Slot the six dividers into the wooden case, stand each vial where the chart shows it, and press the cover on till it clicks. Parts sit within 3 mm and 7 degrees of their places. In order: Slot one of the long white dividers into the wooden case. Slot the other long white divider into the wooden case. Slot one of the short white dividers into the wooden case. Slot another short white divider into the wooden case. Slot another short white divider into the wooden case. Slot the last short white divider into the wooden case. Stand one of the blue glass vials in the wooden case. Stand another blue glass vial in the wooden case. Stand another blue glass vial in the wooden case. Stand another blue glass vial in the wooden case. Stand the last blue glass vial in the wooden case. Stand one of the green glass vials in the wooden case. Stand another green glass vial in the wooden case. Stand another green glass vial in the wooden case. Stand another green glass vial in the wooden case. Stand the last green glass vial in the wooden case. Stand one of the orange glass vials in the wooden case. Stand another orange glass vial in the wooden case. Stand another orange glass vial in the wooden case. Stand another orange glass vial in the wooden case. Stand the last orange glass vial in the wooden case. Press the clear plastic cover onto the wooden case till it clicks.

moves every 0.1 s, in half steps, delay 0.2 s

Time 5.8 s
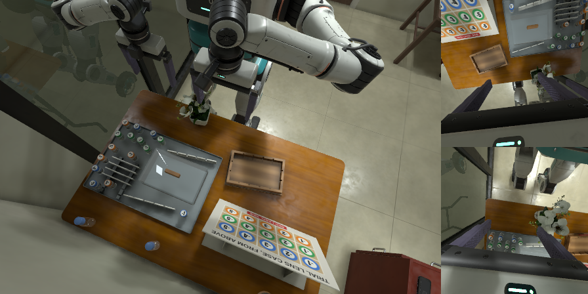C569 R444661377500600500593500463128e385626411 L502637333500600500407500537128e571598334

hold
R500494500 L500494500
R500480500e500482500 L500480500e500482500
R500464500e500464500 L500464500e500464500
R500454500e500456500 L500454500e500456500
R500452500e502454499 L500452500e498454501
R500454500e502456499 L500456500e500456500
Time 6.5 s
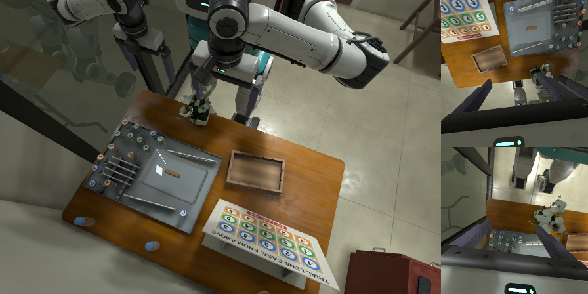C569 R444655377500600500593500463128e385622411 L502631333500600500407500537128e571594335

R500464500e498460501 L500464500e502460499
R500478500e498472504 L500478500e503472498
hold
hold
hold
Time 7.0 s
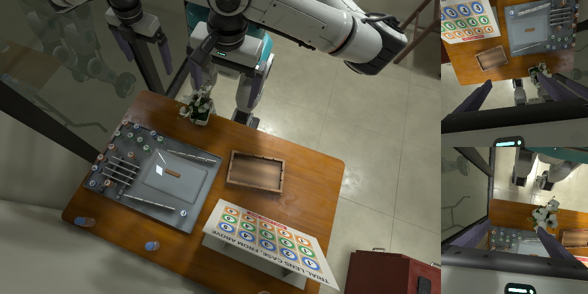C569 R444646377500600500593500463128e385611411 L502622333500600500407500537128e571583334

hold
hold
R517500493e506486488
R535500487e514472475
R549500482e521458467
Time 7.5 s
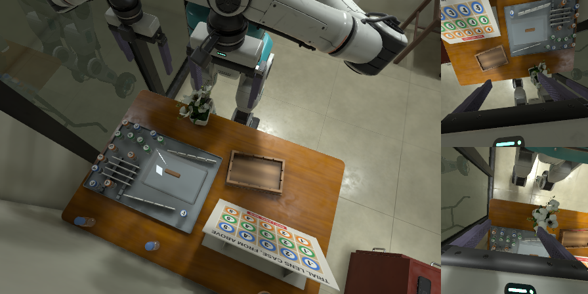C569 R445646377500600500593500463128e385610410 L502622333500600500407500537128e571583334

R553498478e527452465 Le500498500
R546498481e523452473
R533500488e517466483
R515500494e510480493
hold
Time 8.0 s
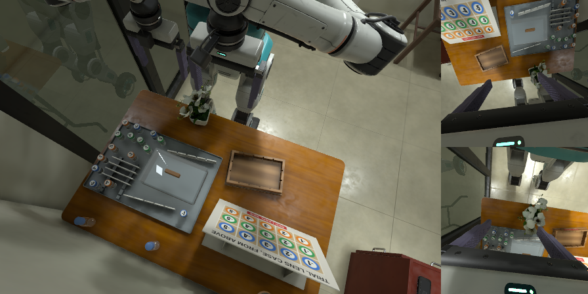C569 R457646372499600500593501463128e392598402 L502622333500600500407500537128e571583334

hold
R500500500
B499500500
B491500502
B476500504
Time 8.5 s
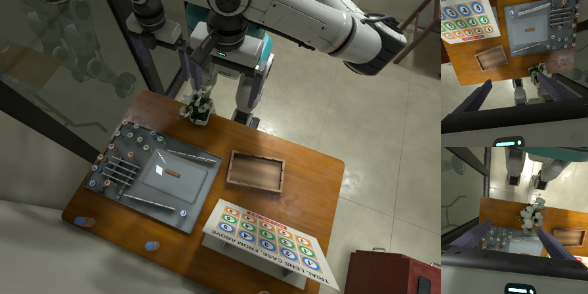C569 R458646372500600500593500463128e392597402 L502622333500600500407500537128e571583335

B461500506
B453500508
B454500508
B463499506
B479499504
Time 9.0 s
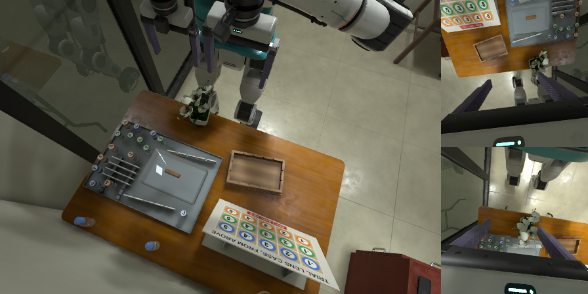C569 R467646390500600500594500465128e400598418 L512621352500600500406500535128e581583355

B494500503
B502500508
B503500517
B501500527
L502498503 B499500536
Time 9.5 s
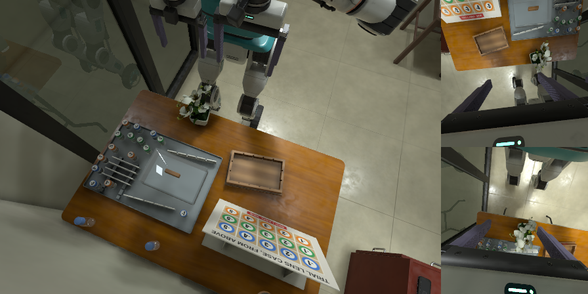C569 R471646392500600500595500468128e403598419 L517622356500600500405500532128e586583362

B499500544
R502500499 L502500499 B500500552
L502500499 B500500559
B500500565
L501500502 B500500569
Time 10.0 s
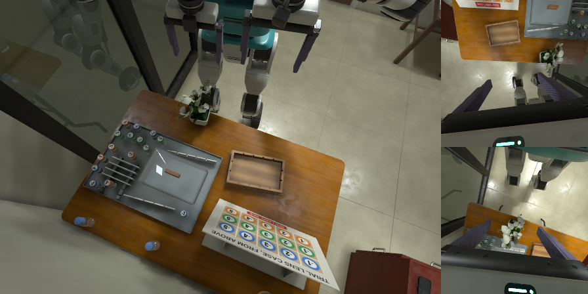C569 R485646385500600500599500486128e414598399 L537622357500600500401500514128e604583376

L501500502 B500500573
B499500577
B500501579
B500500579
R502500499 B500500578
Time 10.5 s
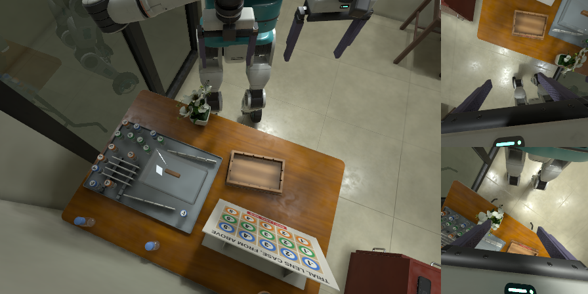C569 R507646379500600500599500511128e432598377 L565622366500600500401500488128e623584397

R500500500 B500500577
B500500574
B500500570
B500500565
B500500559
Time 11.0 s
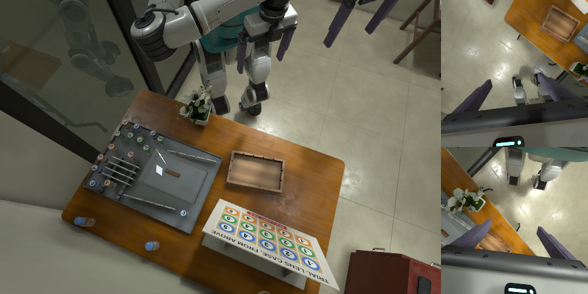C569 R536646380500600500591500542128e468597352 L594622386500600500409500457128e640584438

B500500552
B500500544
L499500498 B500500536
R497500500 B500500527
L499500498 B500500518
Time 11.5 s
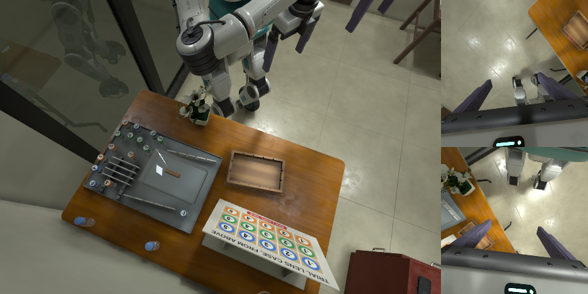C569 R552646385500600500581500559128e491597345 L608622401500600500419500441128e644584461

R499500498 B500500509
L499500498 B505500496
B517500478
R499502496 B531499460
L501504492 B541498447
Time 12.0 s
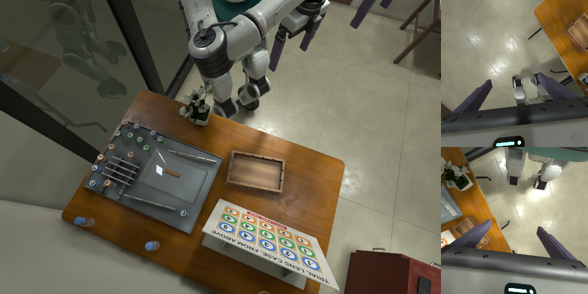C569 R554645384500600500580500560128e495598343 L610621402500600499420500440128e644583464

B546497441
B546498441
B540498449
B529499462
B514499480
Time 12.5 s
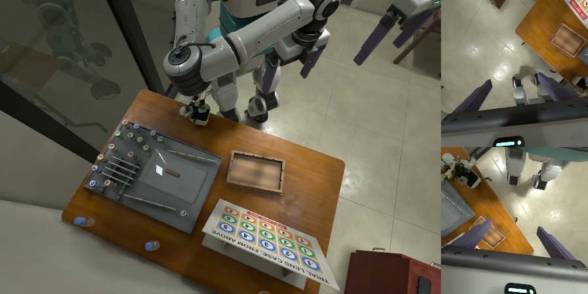C569 R548646358500600500590500543128e482598332 L607622364500600500410500457128e652583421

L499496506
L500496507
hold
R502500499
hold
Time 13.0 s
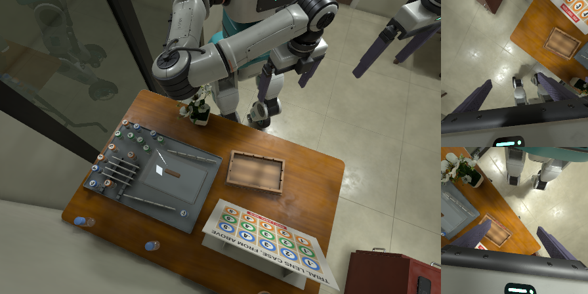C569 R546646353500600500593500538128e477598329 L605621356500600500407500462128e653583405

hold
R497500500500500500460
R482500489500502500460e475490503
R462500476500508500460e447476509
R442500461500516500460e419468518
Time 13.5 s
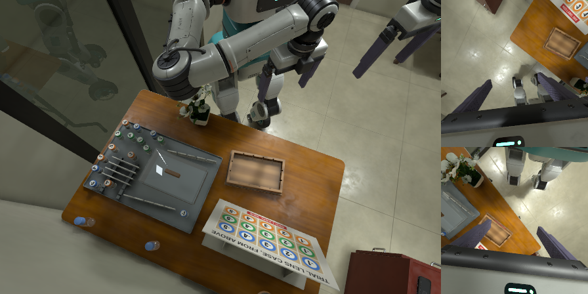C569 R544646352500600500593500537120e475597329 L605622356500600500407500462128e653583405

R426500450500526500460e406484524
R418500446500530500460e403502530
R415500446500532500460e410512534
R414498444500532500474e418514538
R414500444501532502500e425510540
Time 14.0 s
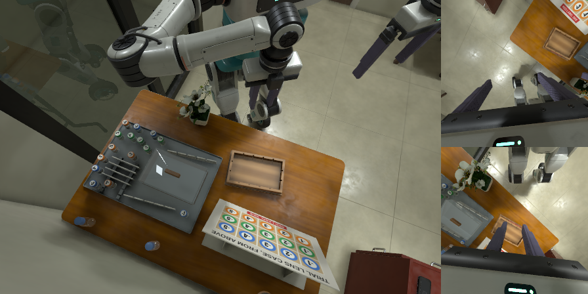C569 R524646339501600500599499514021e450594336 L605622356500600500407500462128e653584405

R414500444500532503500
R416500443498532501500
R416500443498532501500
R415500446500532503500
R419500448500530503500
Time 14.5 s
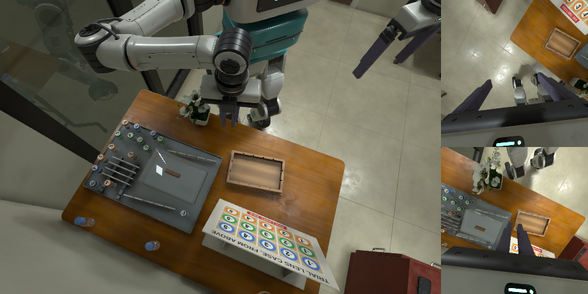C569 R501646323501600500599499483016e432598348 L605622356500600500407500462128e653583405

R427502452498524501500
R450510465498516501500
R471516481
R488512491
hold
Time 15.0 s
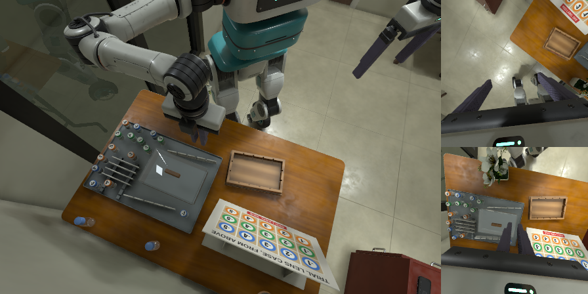C569 R484648312500600500594500465016e425600354 L605622356500600500407500462128e653583405

R500500500
hold
R497500502500502500500
R488504511500508500500
R477508522500514500500
R473516525500522500500
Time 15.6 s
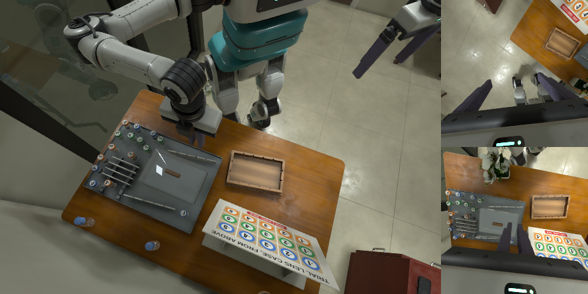C569 R483648312500600500593500464016e425600355 L605622356500600500407500462128e653583405

R478524521500530500500
R482530516500534500500
R485530513500534500500
R487532512502534499500
R488534511502536499500
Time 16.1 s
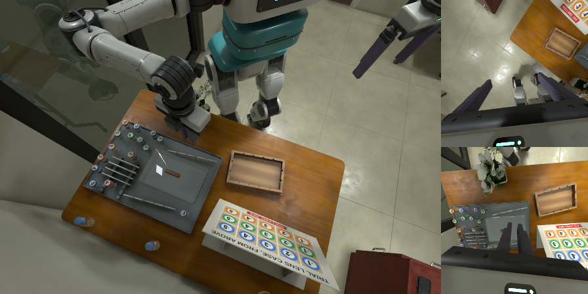C569 R477655318500600500579500438016e418602363 L605622356500600500407500462128e653583405

R492536509500536500500
R492536506500536500500
R494536505500534500500
R494536505500534500500
R495536506500536500500
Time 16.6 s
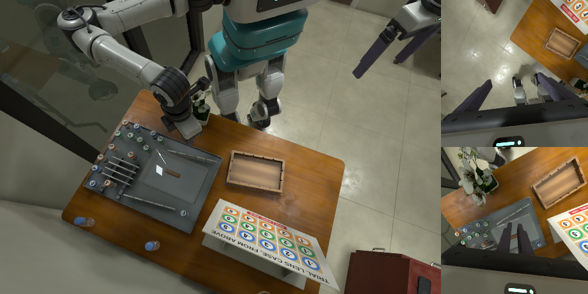C569 R474664320500600500556500417016e416603367 L605622356500600500407500462128e653583405

R496536505500536500500
R497536502500534500500
R497538502500534500500
R497538502498536501500
R498536501497536500500
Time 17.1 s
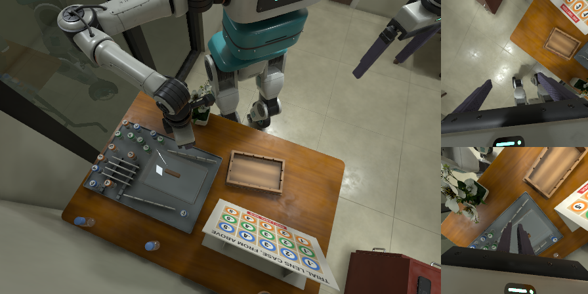C569 R473675321500600501522501402016e415604369 L605622356500600500407500462128e653583405

R498536501499536498500
R500538503500534500500
R500538500500532500500
R498540501500530500500
R498540501500522500500
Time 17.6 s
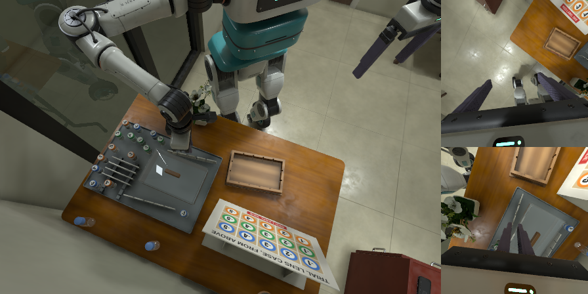C569 R473686322500600500488500401016e415606368 L605622356500600500407500462128e653583405

R500534500499512498500
R500520500
hold
hold
R502520499
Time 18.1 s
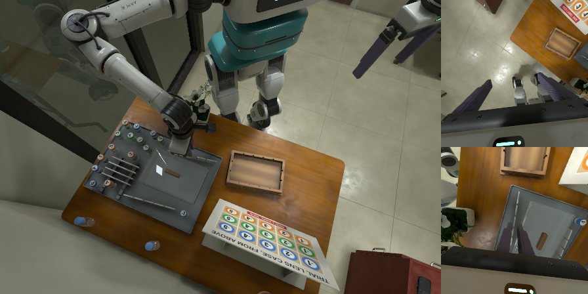C569 R472693322500600500477500403016e416607368 L605622356500600500407500462128e653583405

R502544499
R502556499
R502558499e510506480
R501552502
R500540500
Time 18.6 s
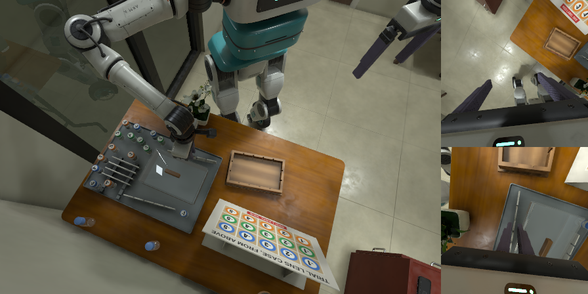C569 R473705322500600500477500403016e418609364 L605622356500600500407500462128e653583405

R498524501
hold
hold
hold
R500500500500500500484
hold
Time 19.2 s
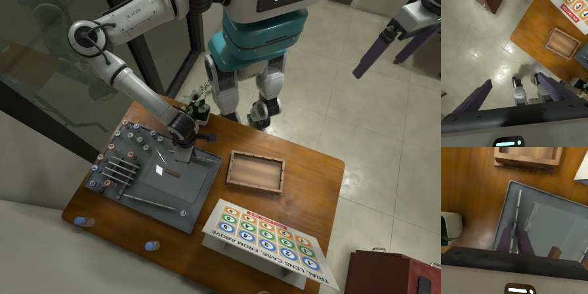C569 R473710322500600500477500403016e419610363 L605622356500600500407500462128e653583405

hold
hold
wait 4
R500476500
R500454500
R500438500
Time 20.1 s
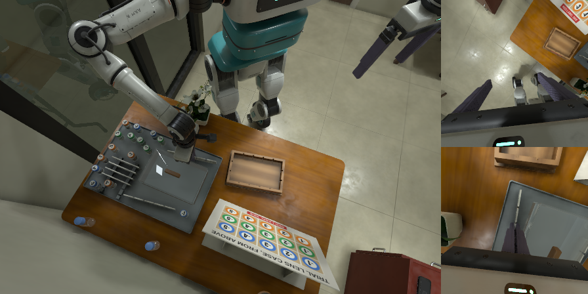C569 R473710322500600500477500403003e418609363 L605622356500600500407500462128e653583405

R504432499
R516432495501500502500
R534440490
R566462479
R590486471500498500500
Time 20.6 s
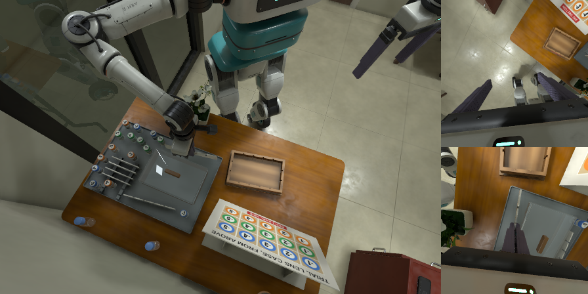C569 R475692321500600500477500403003e418607364 L605622356500600500407500462128e653583405

R601500468e568508420
R602502467500498500500e576506424
R602500467499498498500e577504433
R602500470499498498500e579508442
R601498468499498498500e585508447
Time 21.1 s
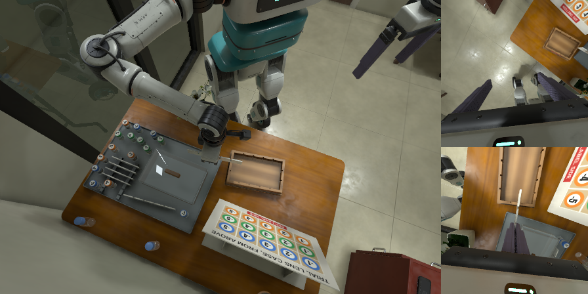C569 R498689314499600501479500402003e432608347 L605622356500600500407500462128e653583405

R601502468499498498500
R595514470499498498500
R581526475
R550534483497498500500
R520536493
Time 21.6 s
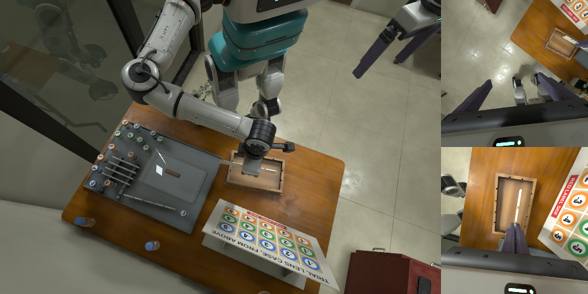C569 R526690306500600501480501402003e457611333 L605622356500600500407500462128e653583405

R505522496
hold
hold
R498500501
hold
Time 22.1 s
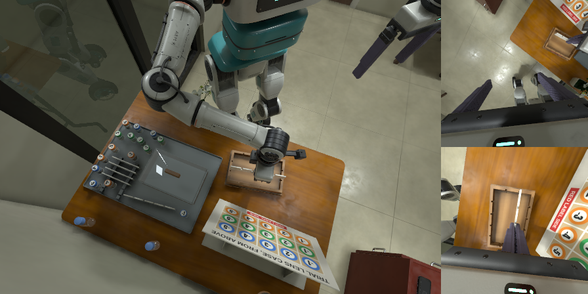C569 R533697303500600500481500402003e465614331 L605622356500600500407500462128e653583405

hold
R500510500500500497500
R500520500498500494500
R500522500
R500520500
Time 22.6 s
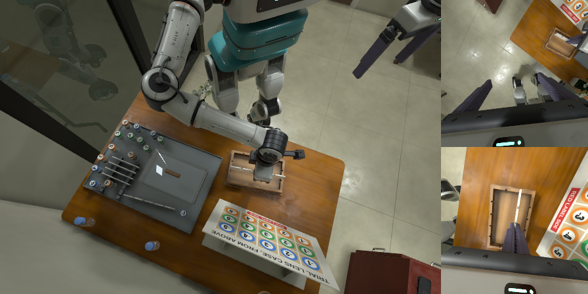C569 R533699303502600499481500402003e463615332 L605622356500600500407500462128e653583405

R502520499499500498500
R500518500
R497514500
R499512498
hold
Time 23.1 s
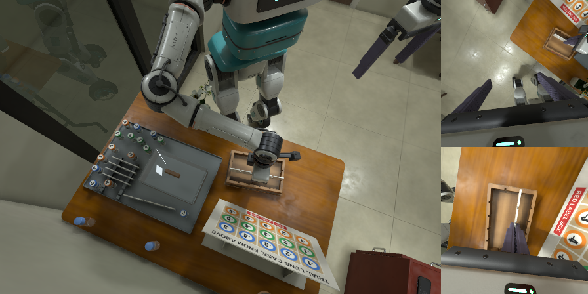C569 R533704303503600498481499402003e463618332 L605622356500600500407500462128e653583405

hold
hold
R500508500
R500516500
R500520500
R500516500
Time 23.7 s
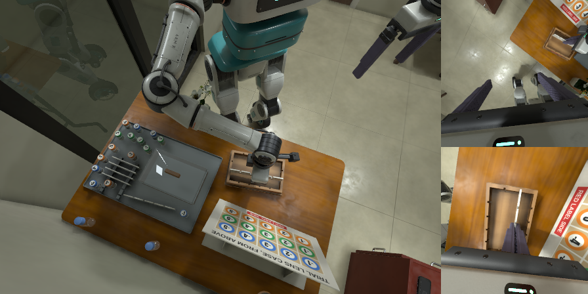C569 R533706303503600499481499402003e464619332 L605622356500600500407500462128e653583405

R500510503
hold
hold
hold
R500506500500500497515
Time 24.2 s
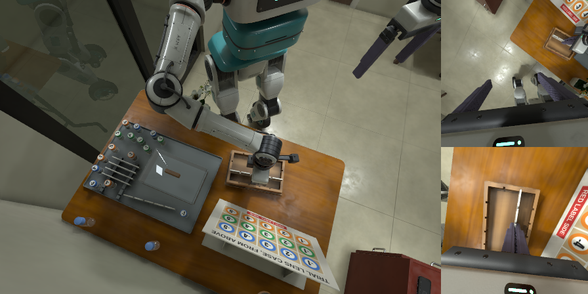C569 R533708303502600498481499402003e465620332 L605622356500600500407500462128e653583405

R500506500500500497509
hold
hold
hold
hold
hold
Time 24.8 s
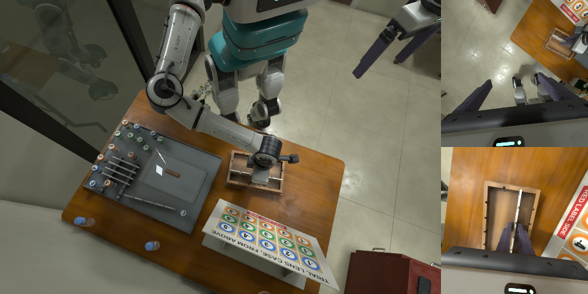C569 R533709303502600499481499402012e465620332 L605622356500600500407500462128e653584405

hold
hold
hold
R500478500500500500504
R497452500
R489434498
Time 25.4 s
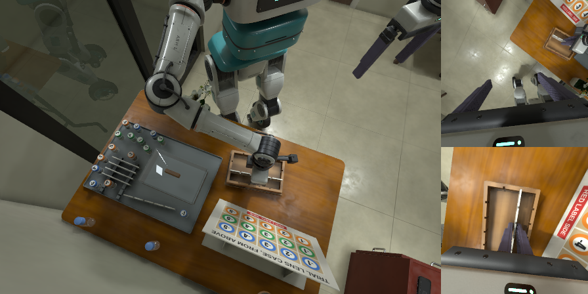C569 R533707303503600499481499402012e464619332 L605622356500600500407500462128e653583405

R475428493
R445444486503502500500
R413468480
R399486475501502502500
R397496474
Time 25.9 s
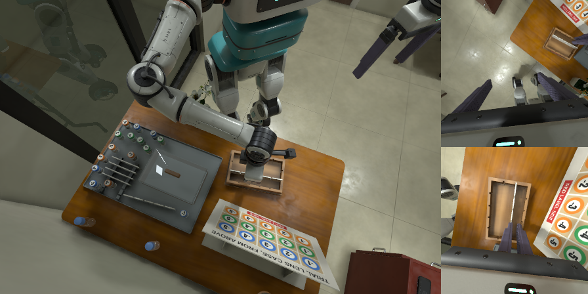C569 R521692300503600499480500402012e453612335 L605622356500600500407500462128e653583405

R397500474501502502500e443484530
R397502474501504502500
R398500473
R397500474500502503500
R395500473500502503500
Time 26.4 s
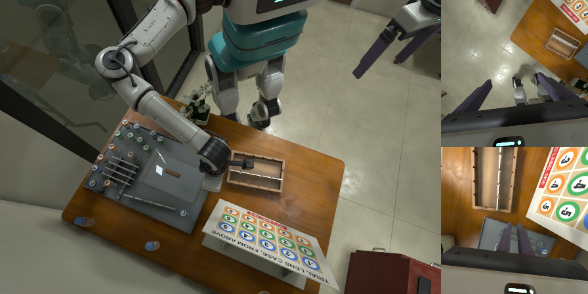C569 R492691293502600499478500402016e437610344 L605622356500600500407500462128e653584405

R397500474501502502500
R397500474501502502500
R397500474500504503500
R397500474
R398500473
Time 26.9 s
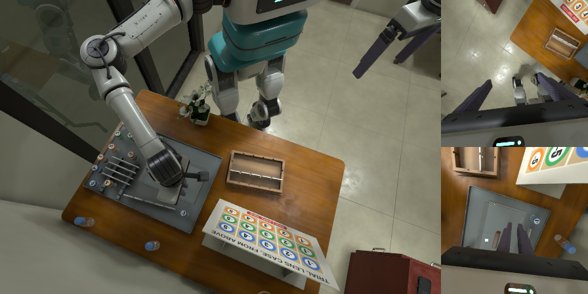C569 R463691286501600500476500403016e428609351 L605622356500600500407500462128e653584405

R402502475501502502500e498492501
R412506478e503496500
R438514483498502501500
R467524492
R488516494
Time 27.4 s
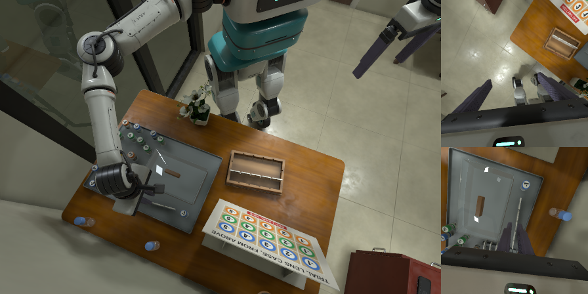C569 R439693280501600501474501403016e428609352 L605622356500600500407500462128e653583405

R496506498
hold
hold
R501518502
R503538500
